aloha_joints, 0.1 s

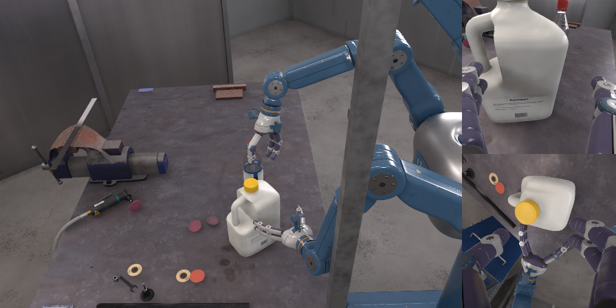R joints 152 -9 80 22 -59 130, 632 -112 1195, 21 22 -95, -67 -68 -30, 74, tips 0 -46 145, 12 45 147, -12 45 147. L joints 124 -8 109 121 -74 -76, 588 -11 1027, 45 -87 -21, -89 -46 0, 126, tips 0 75 146, 12 -74 147, -12 -74 146. Torso joints 767. Camera 637 849 1970, 7 -78 -62, -100 -3 -8
[2.165, -0.134, 1.903, 2.105, -1.293, -1.322, 1.00, 0.000, 0.075, 0.146, 0.012, -0.074, 0.147, -0.012, -0.074, 0.146, 2.655, -0.153, 1.391, 0.387, -1.033, 2.270, 0.59, 0.000, -0.046, 0.145, 0.012, 0.045, 0.147, -0.012, 0.045, 0.147, 0.767]

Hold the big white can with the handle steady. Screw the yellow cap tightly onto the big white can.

[2.166, -0.116, 1.906, 2.088, -1.289, -1.324, 1.00, 0.000, 0.075, 0.146, 0.012, -0.074, 0.147, -0.012, -0.074, 0.147, 2.736, -0.103, 1.512, 0.442, -0.946, 2.188, 0.59, 0.000, -0.046, 0.145, 0.012, 0.045, 0.147, -0.012, 0.045, 0.147, 0.767]
